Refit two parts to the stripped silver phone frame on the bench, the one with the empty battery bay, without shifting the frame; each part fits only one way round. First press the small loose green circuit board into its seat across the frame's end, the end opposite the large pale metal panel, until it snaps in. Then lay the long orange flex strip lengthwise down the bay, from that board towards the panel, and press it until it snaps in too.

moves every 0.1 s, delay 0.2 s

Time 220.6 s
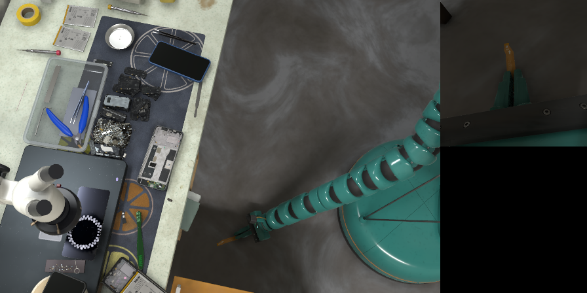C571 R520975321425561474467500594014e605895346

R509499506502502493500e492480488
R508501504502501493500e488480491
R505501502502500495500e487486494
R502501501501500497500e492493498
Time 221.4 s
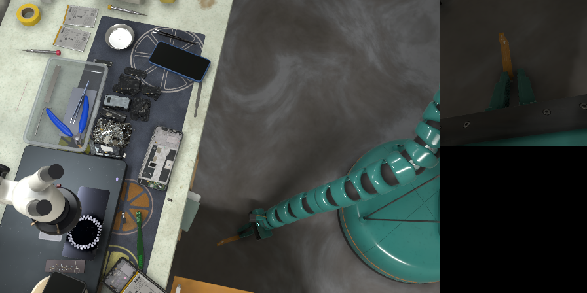C571 R524976324432569477469500595014e600886342

R500499497501503500500
R501499493500505500500
R502500494
R501500498
R501502501
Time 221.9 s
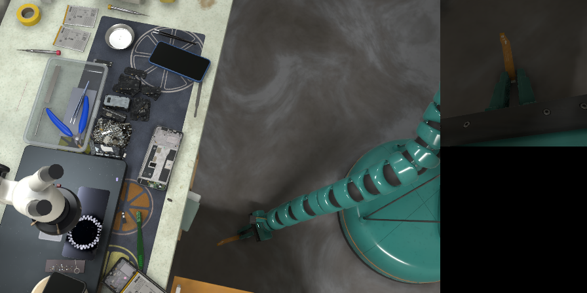C571 R524976321431570480472500596014e604889341

R500502500
hold
R499500499500500500500
hold
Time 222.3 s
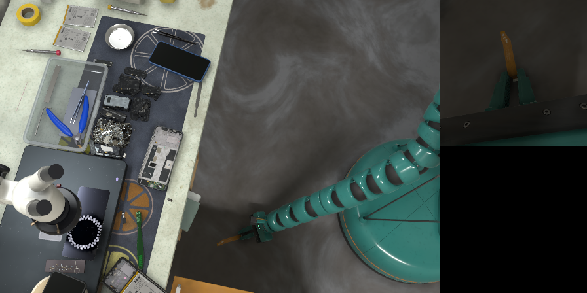C571 R525977322431570481473500596014e606891342

hold
R501501501
hold
hold
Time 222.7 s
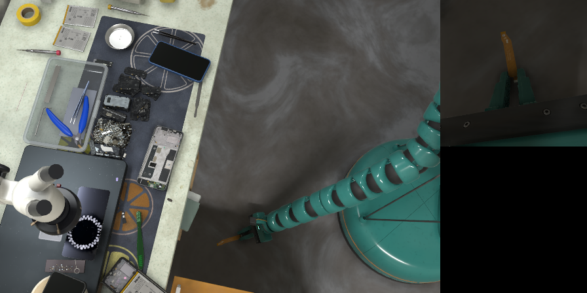C571 R524977321431570481473500596014e606891343

R501500501500500500494
hold
hold
hold
